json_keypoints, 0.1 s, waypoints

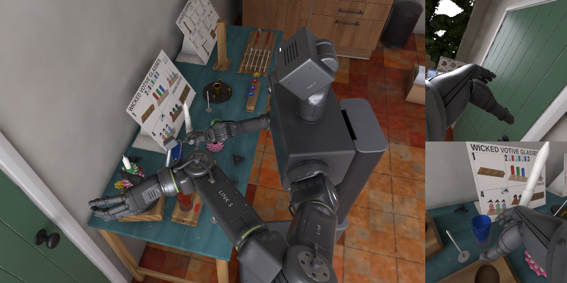R 424 -274 917, 53 26 -81, 44 -90 0, 74, tips 13 -4 104, 18 82 105, 3 83 105, -11 83 102, -23 83 88. L 540 234 1449, 91 -33 -26, -39 -90 -21, 81, tips 13 10 103, 18 -89 104, 3 -89 105, -11 -90 102, -24 -88 86. Base. Camera 301 610 2066, 1 -62 -78, -100 4 -5
{"right": {"points": [360.6, -305.3, 1013.8, 403.0, -232.2, 916.6, 444.5, -316.1, 916.6], "thumb": [12.9, -3.6, 104.4], "index": [17.9, 82.3, 105.4], "middle": [3.2, 82.8, 105.3], "ring": [-10.8, 83.1, 102.2], "little": [-23.4, 83.1, 88.4]}, "left": {"points": [431.7, 273.7, 1480.6, 520.9, 188.7, 1438.7, 560.1, 278.9, 1460.0], "thumb": [12.7, 10.3, 103.3], "index": [17.7, -89.0, 104.3], "middle": [3.3, -89.5, 105.3], "ring": [-10.5, -90.1, 102.1], "little": [-23.6, -87.9, 85.7]}, "base": [0.0, 0.0, 0.000]}

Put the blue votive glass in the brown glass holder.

{"right": {"points": [395.9, -321.0, 1018.5, 440.2, -249.3, 921.2, 479.3, -333.9, 921.3], "thumb": [13.0, -3.6, 104.4], "index": [17.9, 82.2, 105.4], "middle": [3.3, 82.0, 105.3], "ring": [-10.8, 83.3, 102.2], "little": [-23.3, 82.4, 88.7]}, "left": {"points": [431.8, 273.8, 1480.7, 521.0, 188.8, 1438.9, 560.2, 279.0, 1460.2]}, "base": [0.1, 0.1, 0.001]}
